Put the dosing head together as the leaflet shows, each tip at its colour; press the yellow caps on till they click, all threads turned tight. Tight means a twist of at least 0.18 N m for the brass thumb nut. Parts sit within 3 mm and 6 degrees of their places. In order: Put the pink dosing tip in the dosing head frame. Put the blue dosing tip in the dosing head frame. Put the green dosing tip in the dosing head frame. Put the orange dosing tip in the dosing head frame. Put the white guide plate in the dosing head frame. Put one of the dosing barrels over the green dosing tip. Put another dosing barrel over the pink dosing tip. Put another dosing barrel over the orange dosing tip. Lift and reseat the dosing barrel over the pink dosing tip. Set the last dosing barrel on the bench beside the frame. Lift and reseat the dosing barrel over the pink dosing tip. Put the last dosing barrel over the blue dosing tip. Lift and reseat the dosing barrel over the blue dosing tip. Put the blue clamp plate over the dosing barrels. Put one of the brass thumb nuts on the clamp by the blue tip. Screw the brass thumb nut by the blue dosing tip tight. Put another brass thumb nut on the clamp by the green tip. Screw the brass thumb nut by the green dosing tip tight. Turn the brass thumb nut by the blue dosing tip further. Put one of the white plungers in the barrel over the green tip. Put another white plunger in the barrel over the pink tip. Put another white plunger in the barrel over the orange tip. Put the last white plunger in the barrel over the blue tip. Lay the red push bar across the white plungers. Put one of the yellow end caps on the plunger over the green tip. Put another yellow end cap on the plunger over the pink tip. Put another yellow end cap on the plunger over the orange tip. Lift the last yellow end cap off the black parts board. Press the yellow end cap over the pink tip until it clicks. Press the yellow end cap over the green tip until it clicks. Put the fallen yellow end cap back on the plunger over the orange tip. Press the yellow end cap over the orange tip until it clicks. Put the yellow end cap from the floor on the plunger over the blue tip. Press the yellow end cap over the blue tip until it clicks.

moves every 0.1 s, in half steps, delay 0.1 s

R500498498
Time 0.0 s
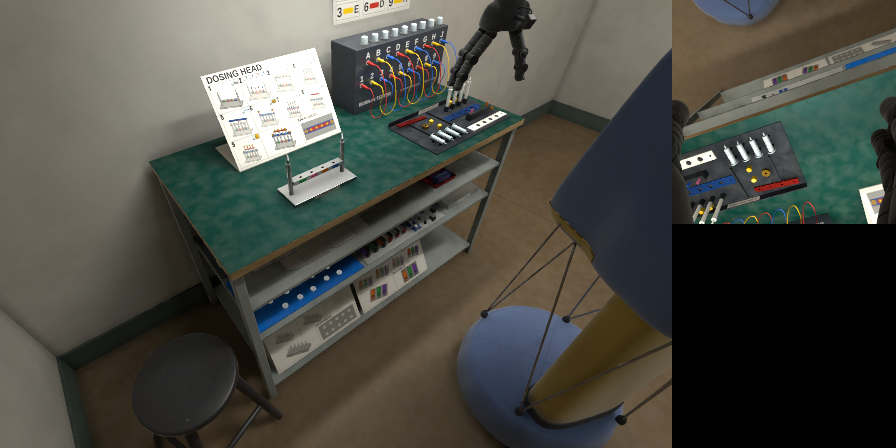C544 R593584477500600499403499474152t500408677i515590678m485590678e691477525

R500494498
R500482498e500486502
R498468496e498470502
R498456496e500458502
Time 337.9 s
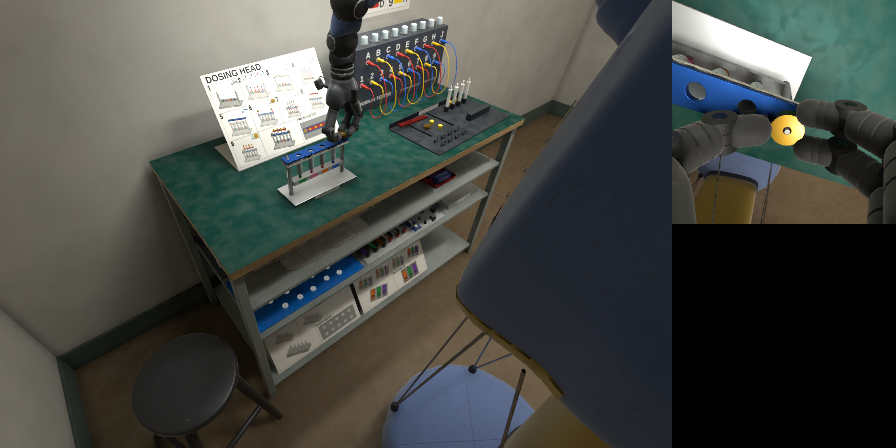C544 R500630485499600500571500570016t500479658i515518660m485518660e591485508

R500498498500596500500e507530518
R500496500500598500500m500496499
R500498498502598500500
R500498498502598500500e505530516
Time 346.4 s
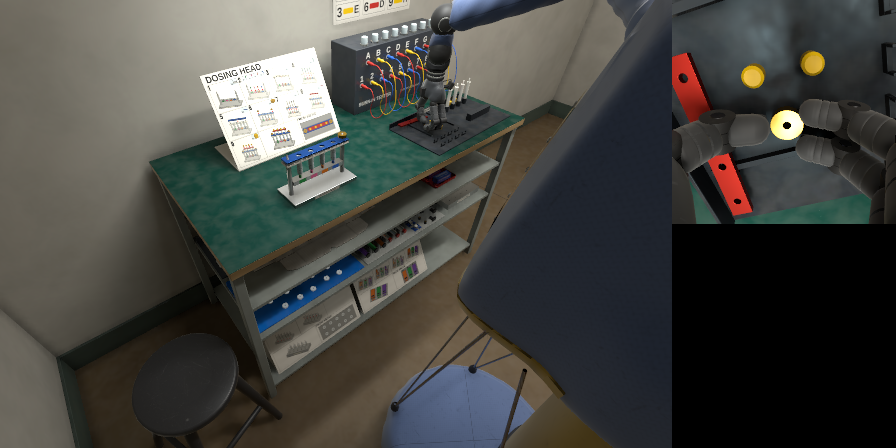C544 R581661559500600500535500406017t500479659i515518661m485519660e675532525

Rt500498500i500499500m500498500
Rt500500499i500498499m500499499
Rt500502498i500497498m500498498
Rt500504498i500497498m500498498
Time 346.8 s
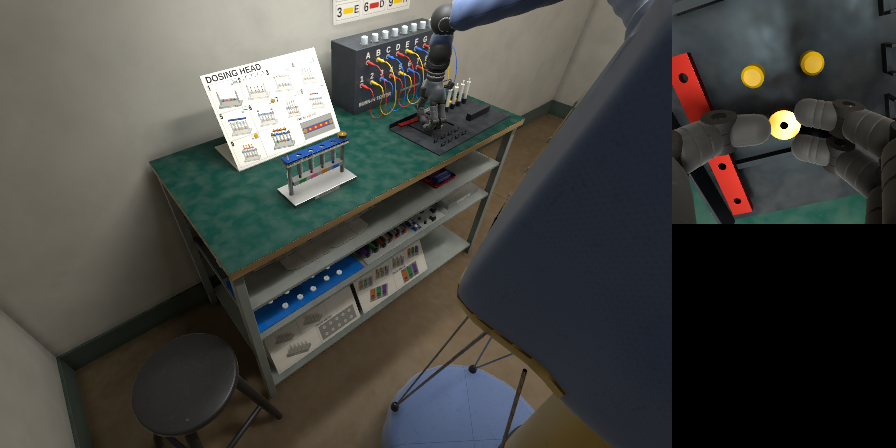C544 R581661559500600500535500406016t500479658i515517661m485517660e675532525

R500492498
R500482498t500505498i500496498m500496499
R491470489500496500500
R477458477500488500500
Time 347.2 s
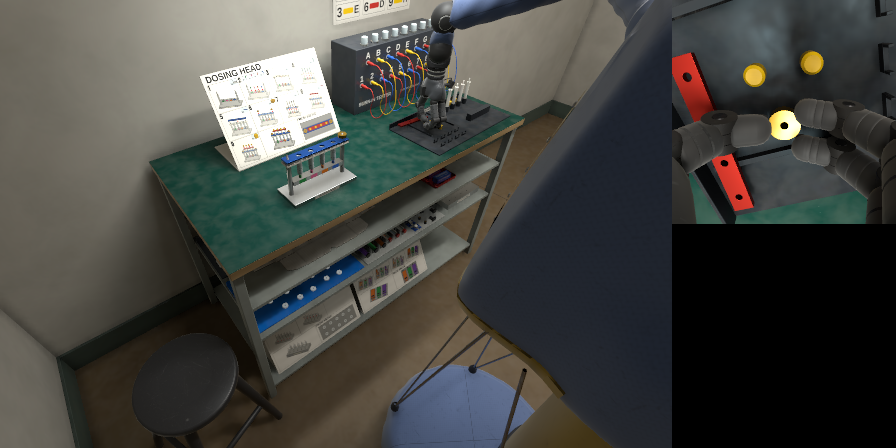C544 R581658559500600500536500407015t500479658i515517661m485517661e675530525

R458450460502476500500i500495498m500496498
R439450443500466500500
R429454436500458500500e445470509
R424456434500454500500t500505498e437466509
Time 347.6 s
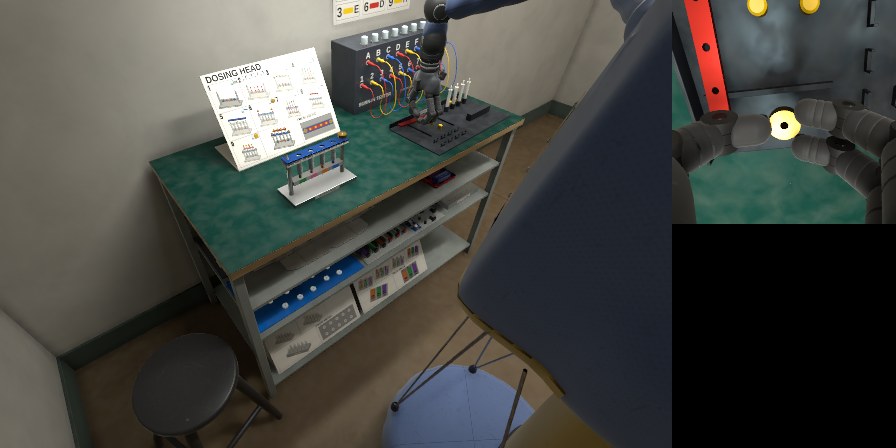C544 R568648548500600501558501419015t500479659i515517661m485517661e668525526

R424458430498450500500e433472508
R426460430498446500500e432476506
R424460432500444500500e432472504
R424462430500444500500e430472502
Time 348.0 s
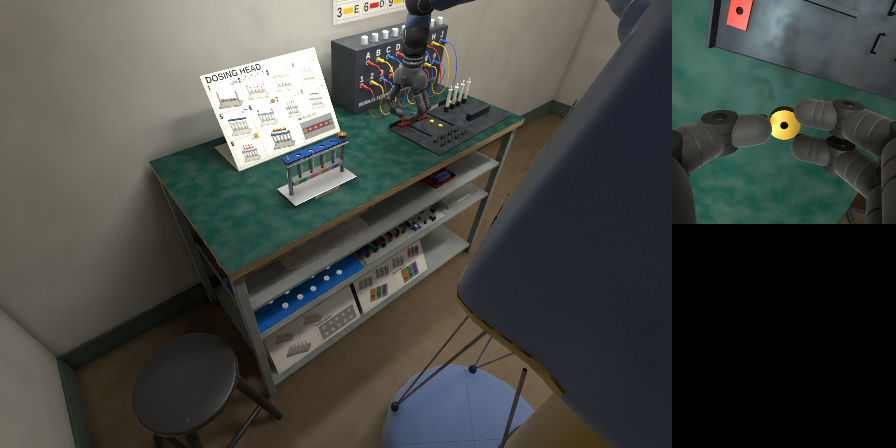C544 R551640533500600501586500448015t500479659i515517661m485517661e653517527

R422462428498440500500e428470500
R424464430498438500500e424468496
R422464430498436500500e422468494
R424464430500438500500e422472492
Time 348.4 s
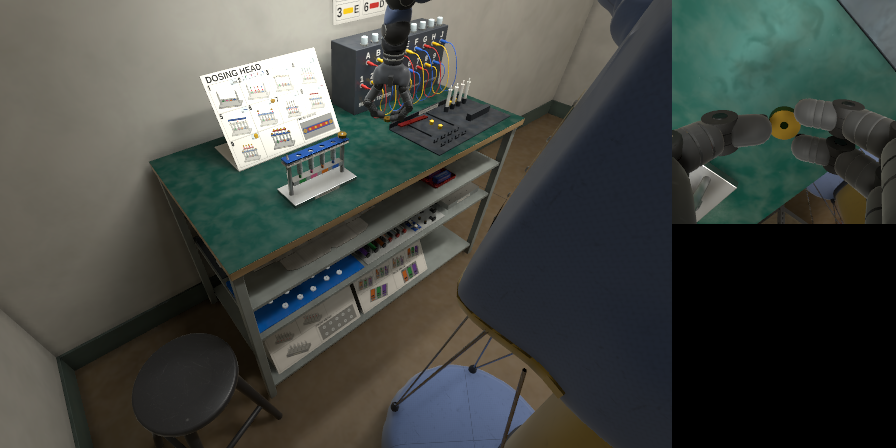C544 R534632518500600500600500493015t500479659i515517661m485517661e635509526

R422466428500436502500e421472488
R422468428498434502500e419472484
R422468430498436500500e417474481
R420468428500436500500e413472477
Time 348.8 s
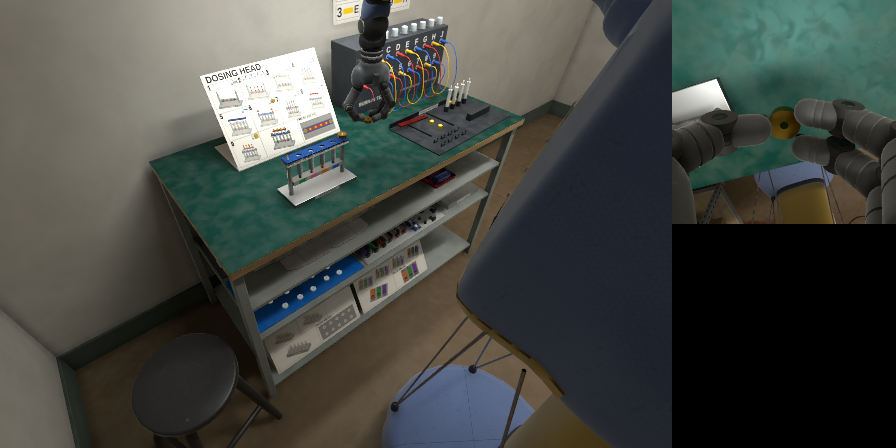C544 R516626502500600500591500542015t500479659i515517661m485517661e616502522

R422470428500436500500e415472473
R422472430498438500500e417478471
R422474430498440502500e418478467
R420476428500440502500e416476461
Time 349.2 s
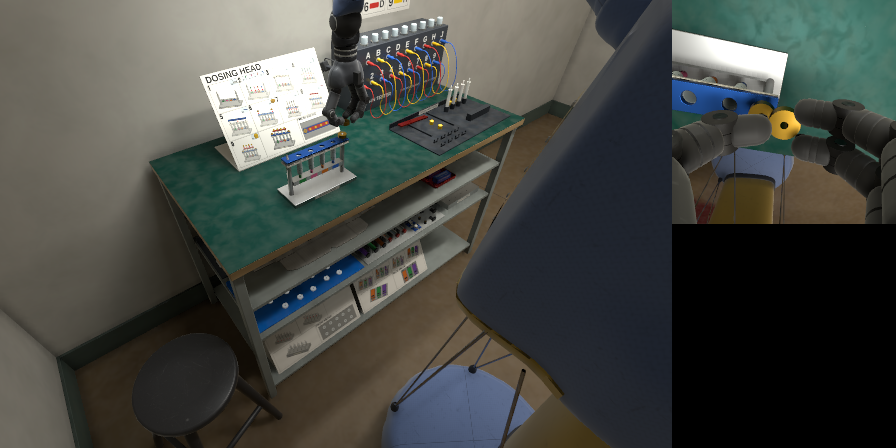C544 R499620486500600500560500580015t500479659i515517661m485517661e596495515

R422478428500442500500e416480459
R420480426500444500500e414484457
R420484428500450502500e416486453
R420490428498452502500e417490449
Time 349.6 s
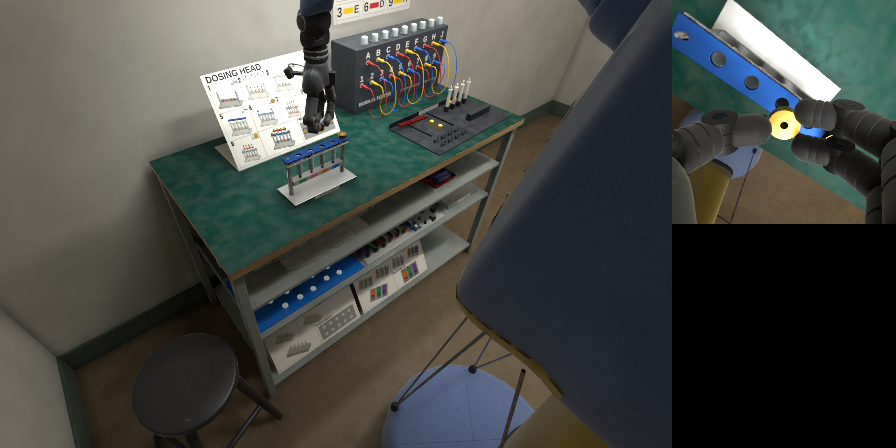C544 R481616471500600500521500598015t500479659i515517661m485517661e576489504

R424500430498456500500e419500451
R427512434500462500500
R445526449500470502500
R470534470500480502500
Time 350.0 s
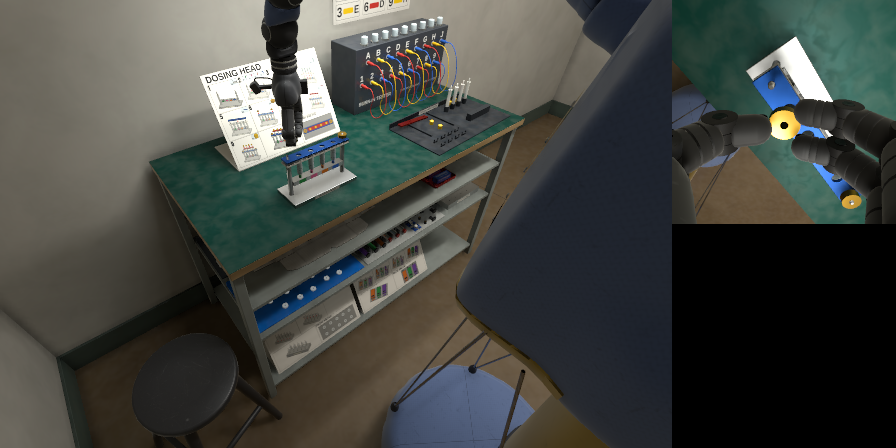C544 R465619457501600500491500600015t500479659i515517661m485517661e559490494

R491526487500470502500
R500512496500440502500
R502498498500440502500
R502496496500472500500
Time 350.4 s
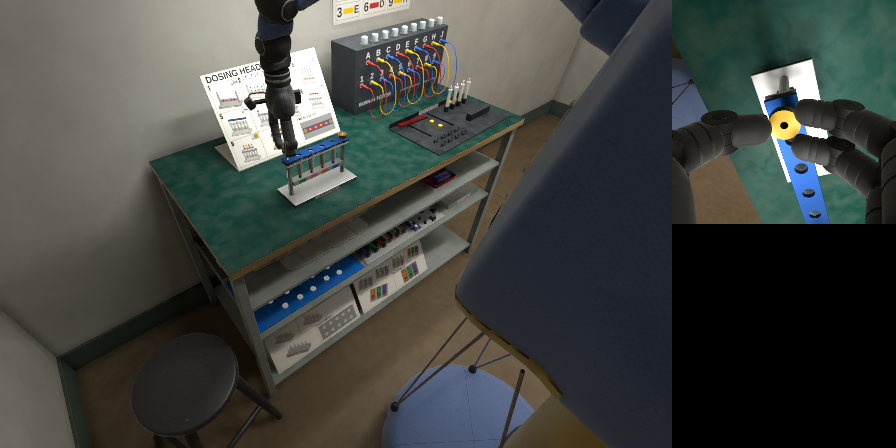C544 R464623456500600500457500591015t500479659i515517661m485517661e557489491

R500498496500494500500
R498498498
hold
hold
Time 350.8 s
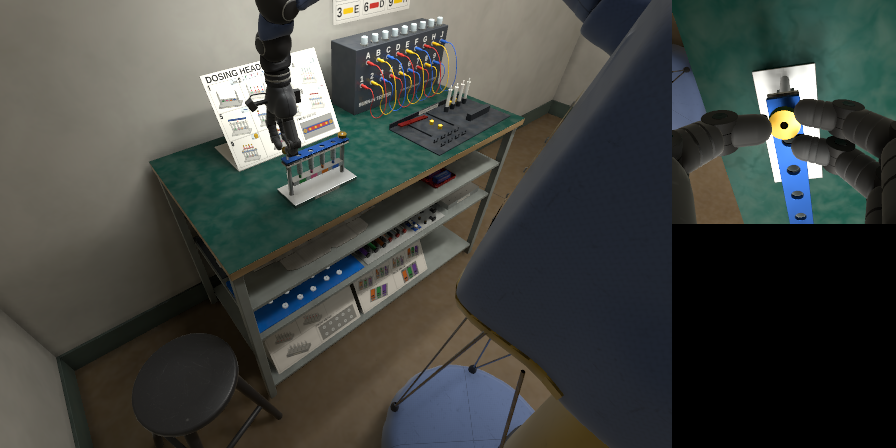C544 R464623456500600500455500589015t500479659i515517661m485517661e557489491

hold
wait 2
R500500498496500502500
R500504498494500502500
R502504498496500502500
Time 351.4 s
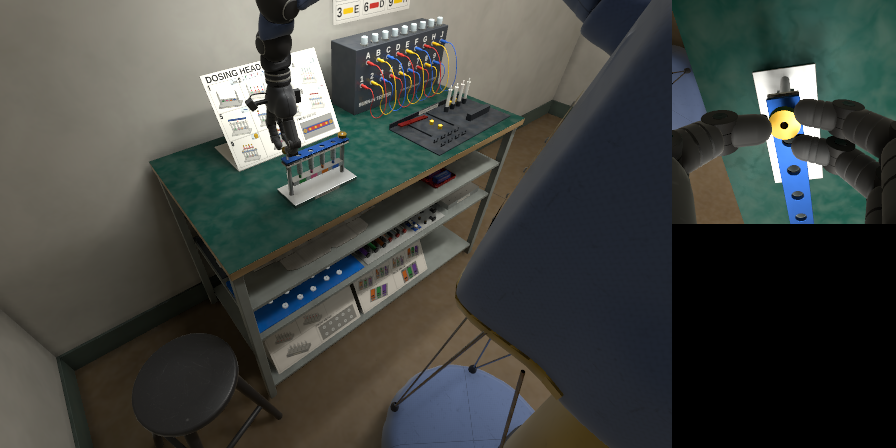C544 R464623456499600498455502589015t500479659i515517661m485517661e558490493

R500504498
R500504496
R500506496
hold
